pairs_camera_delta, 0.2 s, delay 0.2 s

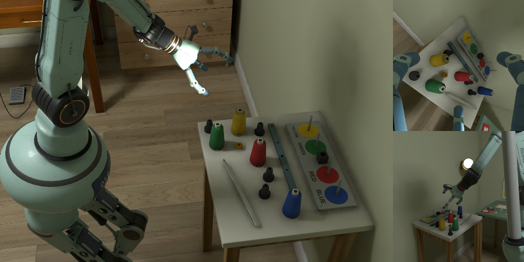R 50 -181 1520, 75 46 48, 35 34 -87, 125, tips 0 -71 147, 61 35 147, -61 35 147. Base. Camera 1198, 0 -71 -71

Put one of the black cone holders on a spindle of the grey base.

position x=+2 y=+13 z=+16 grip=-25 thumb thumb_x=+0 thumb_y=+10 thumb_z=+0 index index_x=-14 index_y=-8 index_z=+0 middle middle_x=+14 middle_y=-8 middle_z=+0 | base forward=+0 left=+0 turn_left=+0.0
